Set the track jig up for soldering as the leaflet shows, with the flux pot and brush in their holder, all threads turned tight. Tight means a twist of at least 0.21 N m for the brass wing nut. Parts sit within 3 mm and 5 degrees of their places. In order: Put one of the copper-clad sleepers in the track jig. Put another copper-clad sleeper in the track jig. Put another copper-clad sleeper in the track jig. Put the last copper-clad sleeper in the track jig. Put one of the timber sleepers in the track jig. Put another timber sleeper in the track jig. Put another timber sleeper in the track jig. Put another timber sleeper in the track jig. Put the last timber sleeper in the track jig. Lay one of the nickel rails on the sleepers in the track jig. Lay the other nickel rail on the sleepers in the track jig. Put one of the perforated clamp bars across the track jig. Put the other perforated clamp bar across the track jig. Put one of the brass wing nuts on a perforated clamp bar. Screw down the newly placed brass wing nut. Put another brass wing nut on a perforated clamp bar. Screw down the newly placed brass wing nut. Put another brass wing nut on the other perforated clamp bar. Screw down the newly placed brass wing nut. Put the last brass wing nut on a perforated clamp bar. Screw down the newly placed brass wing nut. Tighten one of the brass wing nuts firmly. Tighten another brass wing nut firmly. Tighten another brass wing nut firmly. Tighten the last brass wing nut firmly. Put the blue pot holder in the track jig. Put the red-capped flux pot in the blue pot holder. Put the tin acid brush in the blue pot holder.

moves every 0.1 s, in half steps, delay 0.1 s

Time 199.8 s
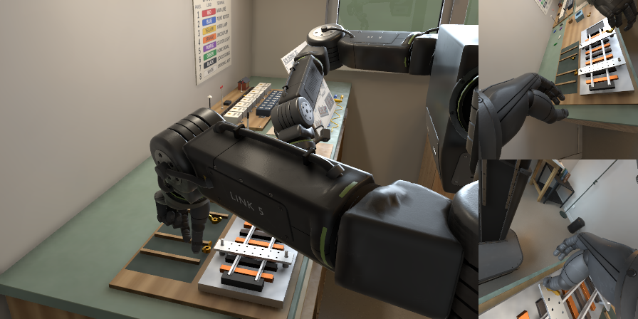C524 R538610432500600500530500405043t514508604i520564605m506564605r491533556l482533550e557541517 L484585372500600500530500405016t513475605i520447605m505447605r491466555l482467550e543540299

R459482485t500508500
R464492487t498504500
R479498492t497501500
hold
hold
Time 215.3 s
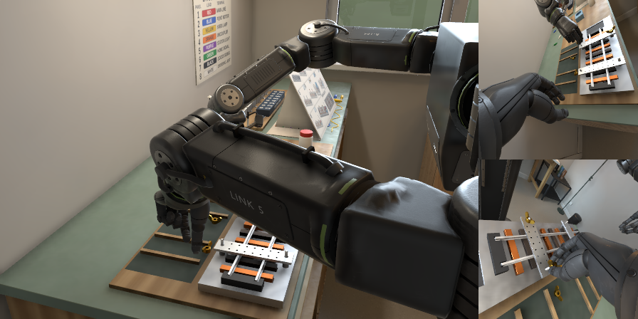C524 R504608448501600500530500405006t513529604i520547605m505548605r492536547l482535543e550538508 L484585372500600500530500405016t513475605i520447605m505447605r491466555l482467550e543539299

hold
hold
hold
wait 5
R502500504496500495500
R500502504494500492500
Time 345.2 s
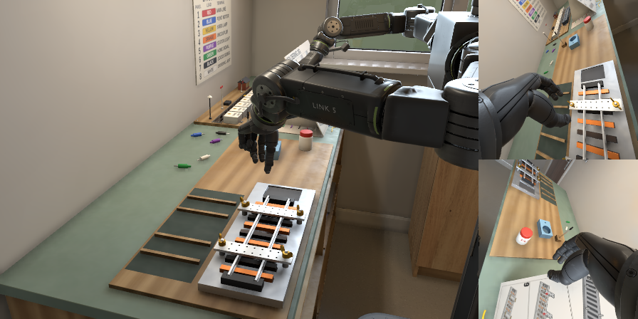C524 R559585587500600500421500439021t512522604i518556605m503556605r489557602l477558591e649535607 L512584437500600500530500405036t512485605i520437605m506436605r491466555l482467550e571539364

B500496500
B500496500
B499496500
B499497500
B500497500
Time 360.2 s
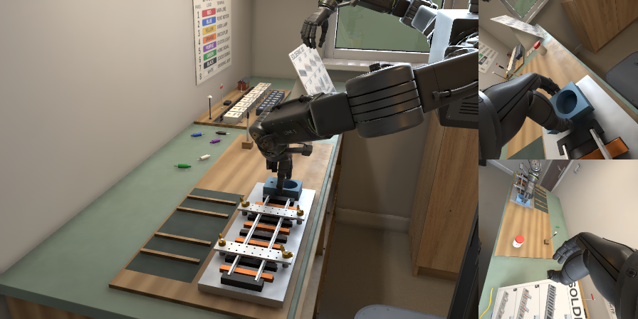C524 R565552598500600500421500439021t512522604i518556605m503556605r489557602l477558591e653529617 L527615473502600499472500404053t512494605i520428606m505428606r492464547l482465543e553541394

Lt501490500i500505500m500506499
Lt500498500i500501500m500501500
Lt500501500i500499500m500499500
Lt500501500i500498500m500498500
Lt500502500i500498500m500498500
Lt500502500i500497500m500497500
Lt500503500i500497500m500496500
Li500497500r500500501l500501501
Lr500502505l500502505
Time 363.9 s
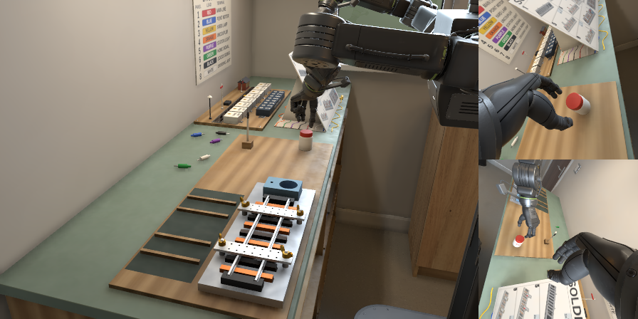C524 R565552598500600500421500439021t512522604i518556605m503556605r489557602l477558591e653529617 L552601550501600499535499407049t513491605i520430606m505430605r492466556l482467550e541530460

L503522507
L502512499503498501500
hold
L501500497
hold
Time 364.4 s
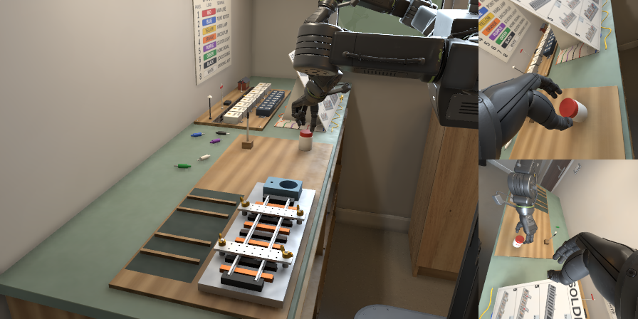C524 R565552598500600500421500439021t512522604i518556605m503556605r489557602l477558591e653529617 L553606553500600500538500408049t513491605i520430606m505430605r492466556l482467550e541534464

hold
hold
hold
L500498496
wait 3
L503506497
L503512497
L503522497
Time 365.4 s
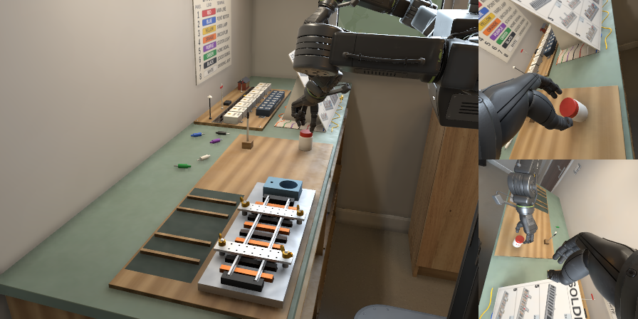C524 R565552598500600500421500439021t512522604i518556605m503556605r489557602l477558591e653529617 L553606553500600500538500408049t513491605i520430606m505430605r492466556l482467550e541535463

L503526497
L503522497
L503516497
hold
hold
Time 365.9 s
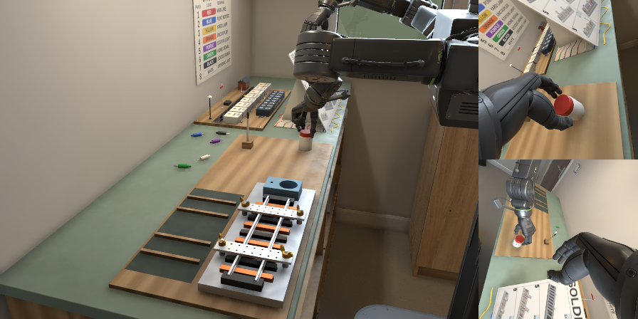C524 R565552598500600500421500439021t512522604i518556605m503556605r489557602l477558591e653529617 L553611553500600500538500408049t513491605i520430606m505430605r492466556l482467550e541538464

hold
Lt500498500i500502500m500503500
Lt500496500i500504500m500505500
Lt500496500m500505500
Lt500496500i500505500m500505500
Lt500496500i500506500m500504500
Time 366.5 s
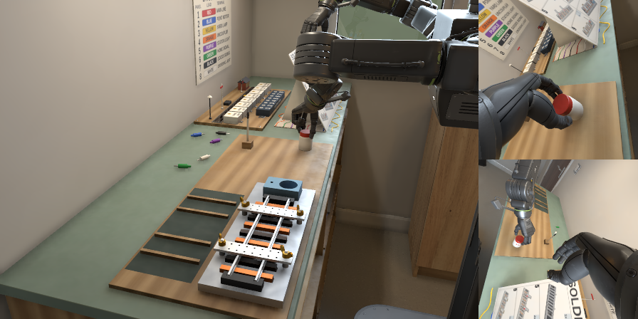C524 R565552598500600500421500439021t512522604i518556605m503556605r489557602l477558591e653529617 L554611553500600500538500408042t513488605i520433606m505434605r492466556l482467550e541539464

Lt500496500
Lt500498500i500502500
Lt500493499i500503499m500504499r500500499l500500499
Lt501487497i499506498m500506498r500500497l500500498
Lt501486497i499507498m500507498l501500498
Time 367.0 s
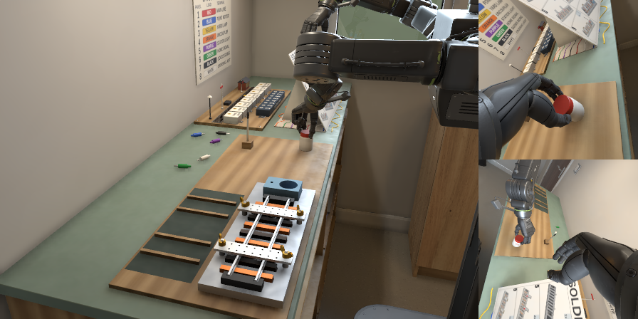C524 R565552598500600500421500439021t512522604i518556605m503556605r489557602l477558591e653529617 L554611553500600500538500408034t513485605i520438605m505438605r492466555l482467550e541539464

Lt501486497i499508499m500508498r500500497l501500498
Ll501500498
Lr500500498l500500498
Lt501488498i499507499m500506498r500500498l500500498
Lt501490499i499506499r500500498l500500498
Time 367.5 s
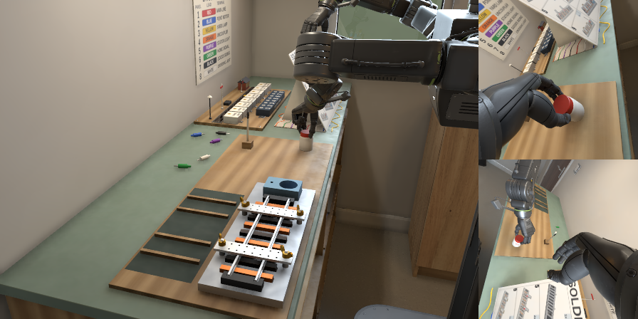C524 R565552598500600500421500439021t512522604i518556605m503556605r489557602l477558591e653529617 L554611553500600500538500408033t513484604i520438606m506439605r492467551l483467546e541539464

Lt500491499i499505499m500505499r500500498
Lt500492499i500504499m500504499l500499498
L501496497t500494499i500503500m500503500r499499499l500499499
L501486497m500502499
Re498502501 L500472496t500495499r499498501l500500501e499476498
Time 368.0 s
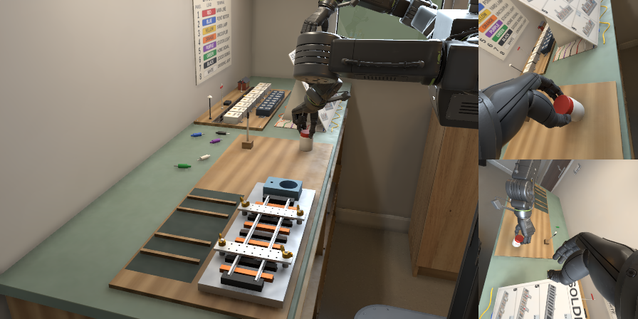C524 R565552598500600500421500439021t512522604i518556605m503556605r489557602l477558591e653529617 L554611553500600500538500408034t513485605i520438606m506439606r492466549l482466544e541539464

L496454480i499502499r500499501e496464485
L492442460t501496499r500500502l500500502e491450458
Re497496499 L481442430t501493499i499503499
L474452403t501489498i500505499m499505499r500499500
L468464385t501484497i500508498m499507498r500499498l500500499
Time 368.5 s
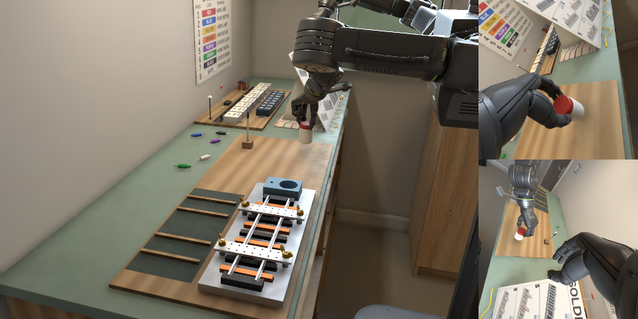C524 R565552598500600500421500439021t512522604i518556605m503556605r489557602l477558591e653530617 L551602546500600501538501408034t513485604i520438605m506439605r492466551l482466546e540531458

L466476375t501484497i499508499l500499498
L465482373m500507498r500499498
L467484373t501485497r500499498l500499498e511476373
L467484373t501486498e521474371
L467484373t500488498i499506499m500506499e531474374
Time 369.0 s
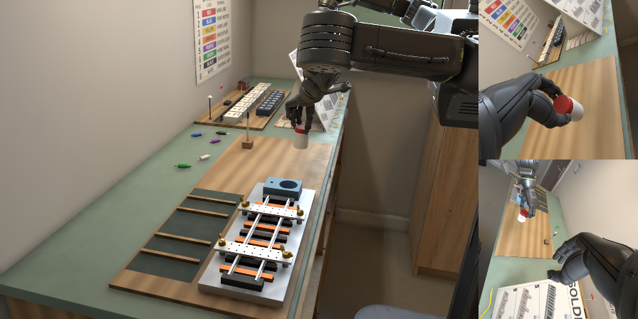C524 R565552598500600500421500439021t512522604i518556605m503556605r489557602l477558591e653529617 L544597521500600501538501408033t513484604i520439606m505439605r492464548l481465543e539526432

L465486373t500489498m500505499
L465486372t500491499i500505499m500504499
L465486373t500493499i500504499m500503499
L465486373t500494499i500503499r500500501l501501501e567512376
L465492373r500501501e572532384
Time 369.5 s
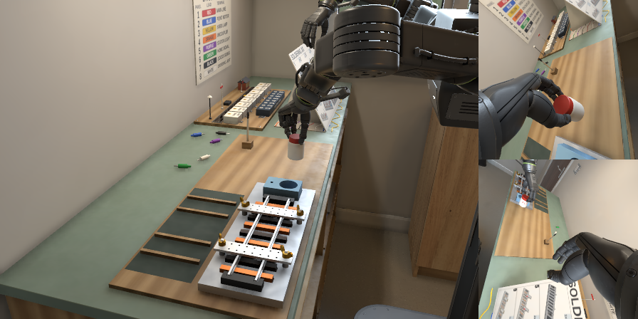C524 R565552598500600500421500439021t512522604i518556605m503556605r489557602l477558591e653529617 L537594495500600501538501408034t512485605i520439605m505439605r492464547l481465543e547523406

L467500377r500501502e575544392
L472516394t501490498i499505499m500504499r500500501
L480530417497500499500t501487498i499506499m500505499r500500499
L489534448t501487498m500506499l500499499
L493530475m500506498r500499498
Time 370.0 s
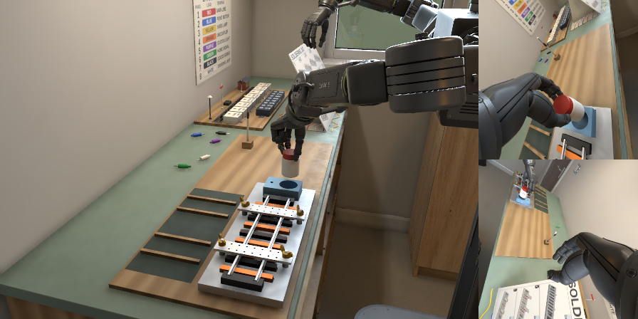C524 R565552597500600500421500439021t512522604i518556605m503556605r489557602l477558591e653529617 L531596474500600501538500408033t513484604i520438605m505439605r492465548l482466544e561530385

L498520490
Lt501489498m500505498
Lt500490499
Lt500491499i499505500
hold
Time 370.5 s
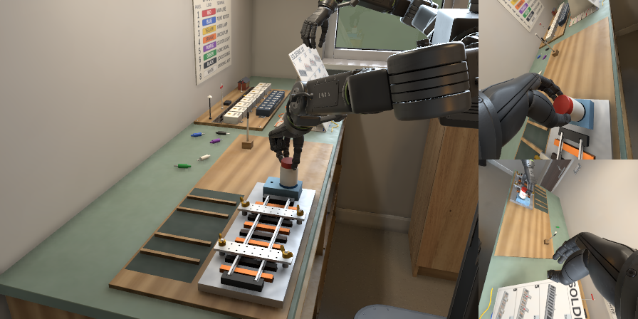C524 R565552598500600500421500439021t512522604i518556605m503556605r489557602l477558591e653529617 L530599472500600500538500408033t513485604i520438605m505439605r492464547l482465543e562531384

Lm500504499
Lt501492499i500504499m501503500
Lt501494499i500503499r500501501
L503498501t500495499i500502499m500502499r500501502l500501501
Lt500496499m500502499r500501503l500501502
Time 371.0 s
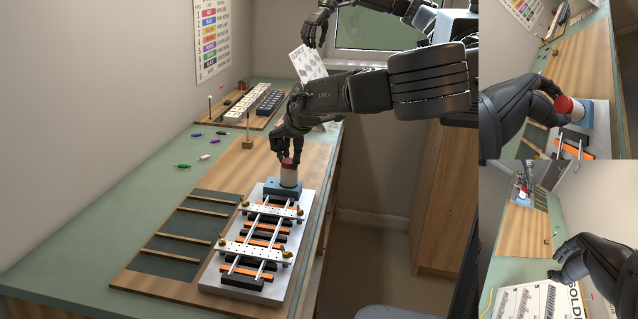C524 R565552598500600500421500439021t512522604i518556605m503556605r489557602l477558591e653529617 L530599472500600500538500408034t513485605i520438606m506439606r492464547l482465543e562531384

Lt500494499l500501503
Lt501490498i499505499m500504499l501500501
Lt501485497i499507499m500507498r500500499
Lt501484497i499508499m500508498r499499498l500499498
hold
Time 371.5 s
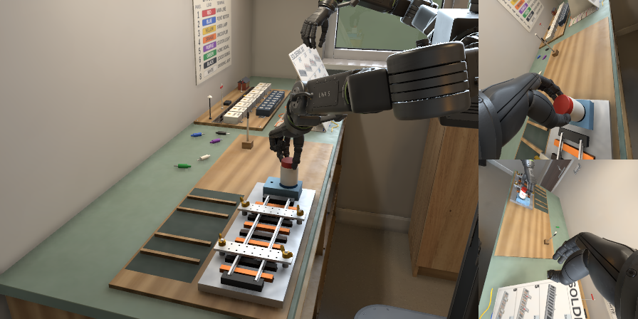C524 R565552597500600500421500439021t512522604i518556605m503556605r489557602l477558591e653529617 L530599472500600500538500408033t513484604i520438605m505439605r492465550l482466545e562531384

Lt501486498m500507498r500499498
Lt501488498i499507499m500506498l500500499
Lt501490499i499505499m500505499r500500499
Lt501491499i499504499m500504499
Lt500493499m500503499
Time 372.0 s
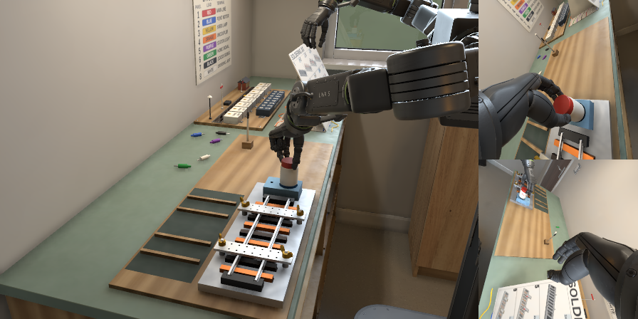C524 R565552597500600500421500439021t512522604i518556605m503556605r489557602l477558591e653529617 L530599472500600500538500408033t513485605i520439605m506439605r492464547l482465543e562531384

L502500499t500494499i500503499r500500501l501500501
L500502500502500499500
L499502498t501492499r500501502
L499504498t501489498i499505499m500505499r500501500
L501506497t501487498r500500499
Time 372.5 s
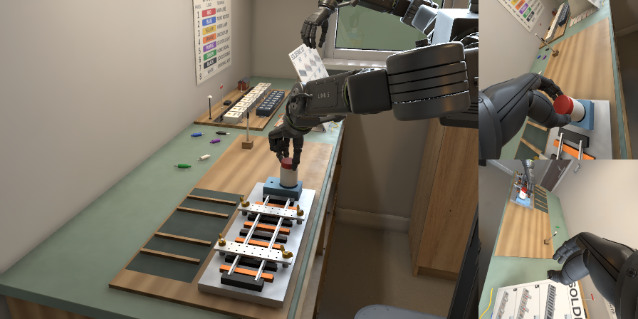C524 R565552598500600500421500439021t512522604i518556605m503556605r489557602l477558591e653529617 L530600472501600500538500408034t513485605i520438605m506439605r492465549l482465544e562532384

L502506499l500500499
L502508499t501488498i499506499m500506498
L502510499t501489498
L502512499
L502512499
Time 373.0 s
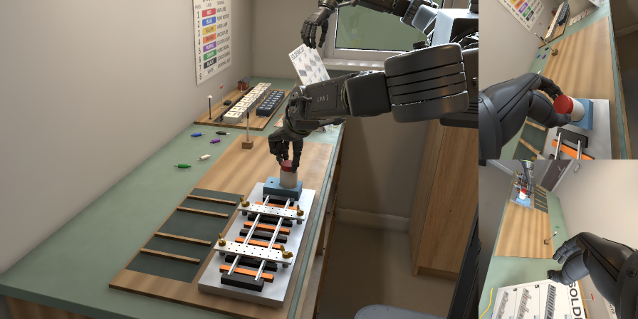C524 R565552597500600500421500439021t512522604i518556605m503556605r489557602l477558591e653529617 L530602472501600500538500408033t513484604i520438605m506439605r492464548l482465543e562532384

L502512499t500490499i499505500m500505499r500499499
L502514499
L502514499
L502514499t500492499i500504499m500504499
L502512499t500495499i500503499m500503499r500501501l500500501
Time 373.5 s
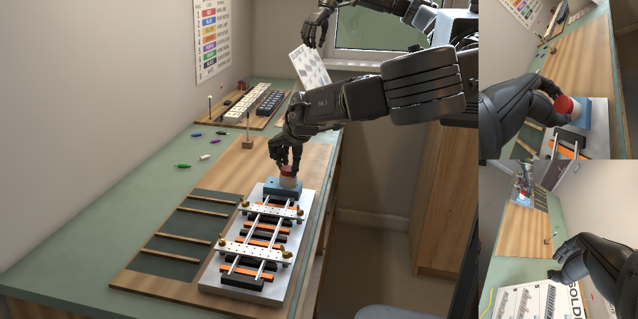C524 R565552597500600500421500439021t512522604i518556605m503556605r489557602l477558591e653529617 L530605472501600500538500408033t513485605i520438606m506439605r492464547l482465543e561533385

Lt500496499i500502499m500502499r500501502l500501502
Lr500501503
Lt501493499l501501502
Lt501489498i499505499m500505499
Lt501484497i499507499m499507498r500500499l500499499
